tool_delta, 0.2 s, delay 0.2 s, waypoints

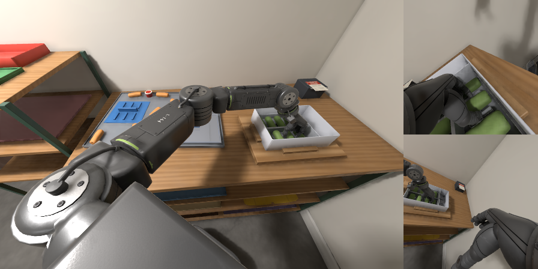R 453 81 40, 0 100 0, 54 0 84, 81, tips 13 -10 103, 18 89 104, 3 90 105, -11 90 102, -24 88 86. L 366 421 362, 1 99 -14, -100 0 -6, 20, tips 12 -17 105, 12 -61 105, 6 -38 52, -9 -35 47, -18 -35 43. Base. Head 33 48. Camera 470, 0 75 66, 100 0 0

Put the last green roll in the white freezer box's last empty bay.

R501500500500500500500 L505500466500500500502t500502500i500500500m500500502r501500500l500500501 B500500500 E498499
